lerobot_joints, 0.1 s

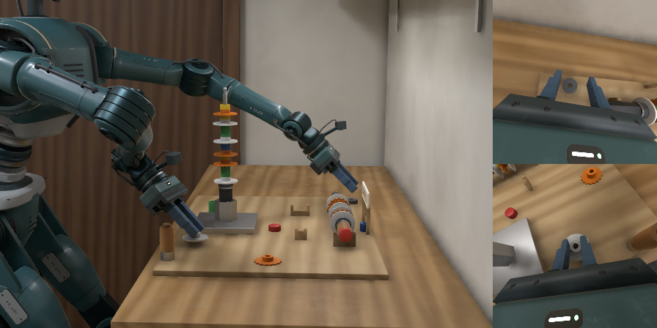R joints 76 32 -120 128 -162 94 125, 397 -142 47, 68 -17 -71, -24 -97 0, 21. L joints 81 22 -115 41 -95 23 27, 751 255 62, 69 -6 -72, -10 -99 -2, 49. Torso joints 360. Base. Camera 608 -1625 453, -7 98 -18, 100 7 0
{"right_j1.pos": 76.0, "right_j2.pos": 31.8, "right_j3.pos": -120.3, "right_j4.pos": 127.5, "right_j5.pos": -162.3, "right_j6.pos": 94.4, "right_j7.pos": 125.2, "right_grip.pos": 19, "left_j1.pos": 81.2, "left_j2.pos": 22.4, "left_j3.pos": -115.2, "left_j4.pos": 41.3, "left_j5.pos": -94.8, "left_j6.pos": 23.3, "left_j7.pos": 27.3, "left_grip.pos": 44, "t1.pos": 360.4, "forward.pos": 0.0, "left.pos": 0.0, "turn_left.pos": 0.0}

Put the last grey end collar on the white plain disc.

{"right_j1.pos": 80.8, "right_j2.pos": 33.8, "right_j3.pos": -117.6, "right_j4.pos": 132.8, "right_j5.pos": -158.7, "right_j6.pos": 94.2, "right_j7.pos": 120.5, "right_grip.pos": 0, "left_j1.pos": 81.2, "left_j2.pos": 22.4, "left_j3.pos": -115.2, "left_j4.pos": 41.3, "left_j5.pos": -94.8, "left_j6.pos": 23.3, "left_j7.pos": 27.3, "left_grip.pos": 44, "t1.pos": 360.4, "forward.pos": -0.1, "left.pos": -0.1, "turn_left.pos": 0.0}
